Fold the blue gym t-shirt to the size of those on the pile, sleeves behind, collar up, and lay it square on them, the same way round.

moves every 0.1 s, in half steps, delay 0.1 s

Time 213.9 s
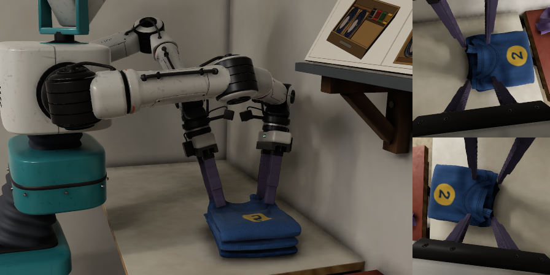C512 R539605547486596477482520596060e515524497 L510605541528595485518480404060e462505610

R499498508508500501500 L497498510507500502500
R497498510507500502500 L497498510507500500500
L499500506
R501500502502500499500
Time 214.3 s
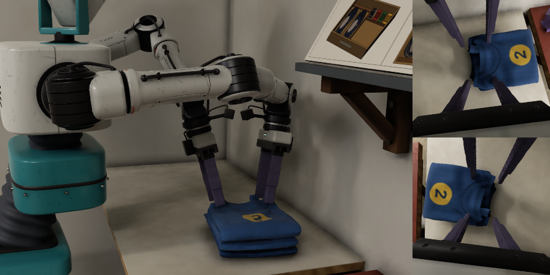C512 R538605549485597483482514597065e515524495 L509604543527596490518485403065e462503608

L500502500501500502500
R500500500 L500500500
hold
hold
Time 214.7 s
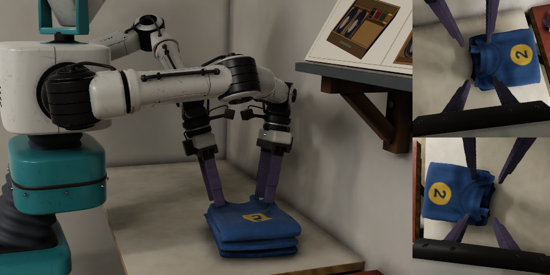C512 R539605549486598484482514597065e516524494 L509605543526596492518486403065e462503608

L500500500
R500496500 L500496500e497494500
R500488500 L500488500e494488499
R498480501 L500482500e494488502
R500476503 L500478500e494488505
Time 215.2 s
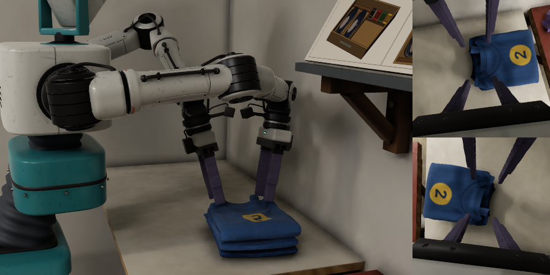C512 R538603549486598484482514597065e516523494 L509603543526596491518486403065e462502608

R500476503 L498476501e492488506
R498474501 L498474501e491486504
R500468500 L498472501
R500466500 L501470502
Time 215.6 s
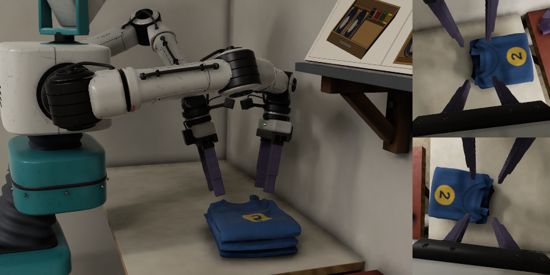C512 R538597549486598484482514597065e515520494 L509597544526596491518486403065e460499609

R499464498500500500507 L500470503500500500505
R497458490 L499468506
R498454477500500500515 L495464511500500500513
R494452462 L490462517
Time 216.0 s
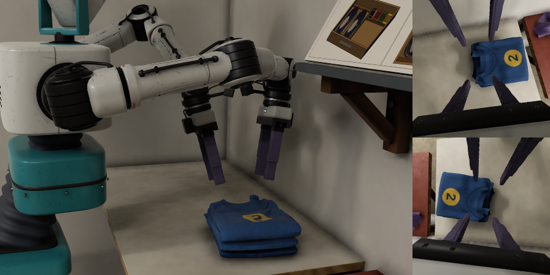C512 R538588548486598484482514597077e515516492 L509590545527596491518486403072e458497610

R491454450500500503509 L486464525500500500508
R490462443 L482466530e468480528
R491472440500500500506 L483472535500498503507e468484528
R489482438503498498500 L482480533501496504500
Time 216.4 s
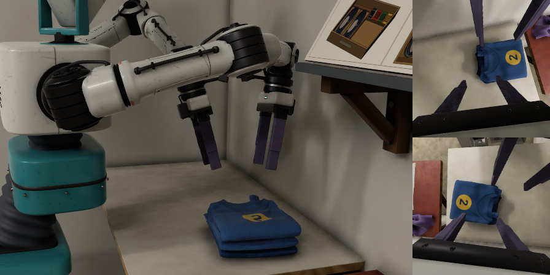C512 R536579536486598484482513597095e517509480 L505582550527596491518486403094e452493616

R490490435505496496505e498476420 L479488533503496508506
R490492433505496496500e495484415 L478492534503494510500
R490492428505496496505e492494412 L479492535501492512505
R490492425505496496500e487496411 L477492537503492510500
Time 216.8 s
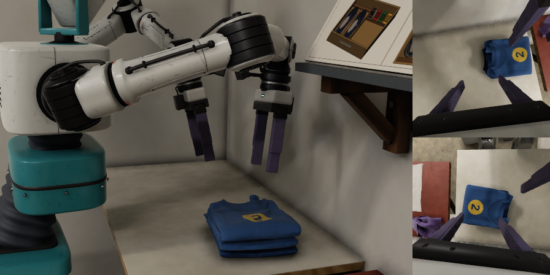C512 R534577522489599488480510597105e517505462 L501579558521597493523488403105e446491621

R489494424505496496505e481498410 L476494535503492510505
R488494422505498496500e477504411 L476496535503492510500
R488496419505498496505e471510412 L479496535503494510505
R488496419505496496500e466516413 L478496534503494510500
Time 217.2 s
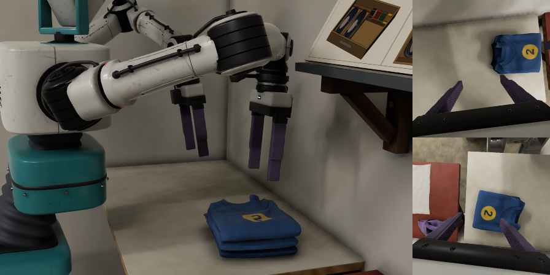C512 R532575505494600492477506597115e513505441 L496578566514599496529492405115e442491625

R488496419503496498504e463518418 L476496532503494510505
R488496422503498498500 L476496532503494508500
R489498424503498498504 L478498531503494508504
R490498428503496498500 L480500530503494508500
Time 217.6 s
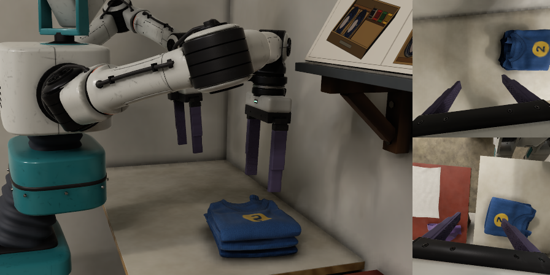C512 R529575487497600496475503597123e504509422 L491577573508600498534495406124e438491629

R490500433503496498503 L481500529502494506500
R490500435502498499500 L482500526500496507500
R492500442500500497500 L484498522500496507505
R494500448500498497500 L485500521502496506500
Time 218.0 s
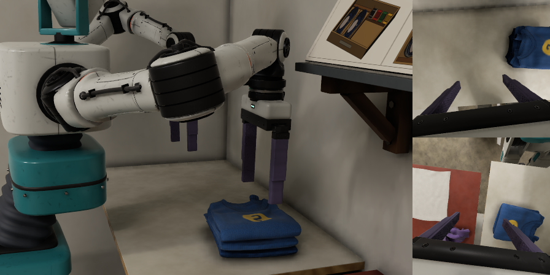C512 R527574472499600499473500596126e494517408 L486577579502600499538498407128e434492632

R494500462 L491500514
R497500485500500500500 L495500506
R499500498 L500500503
hold
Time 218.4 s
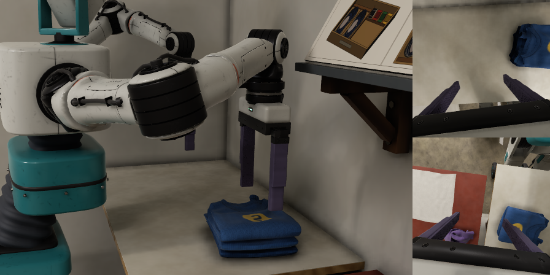C512 R526574466500600500472500596126e488521403 L485577582501600499539499408128e433493634

hold
hold
hold
hold
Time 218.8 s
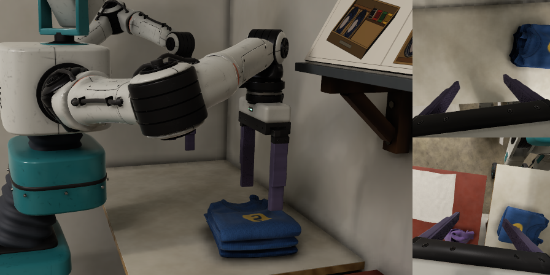C512 R526574466500600500472500596126e488521403 L485577582501600499539499408128e433493634

hold
hold
hold
hold
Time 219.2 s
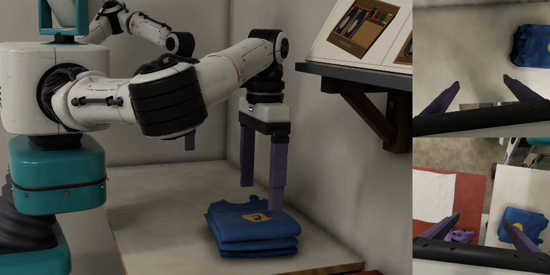C512 R526574466500600500472500596126e488521403 L485577582501600499539499408128e433493634

done
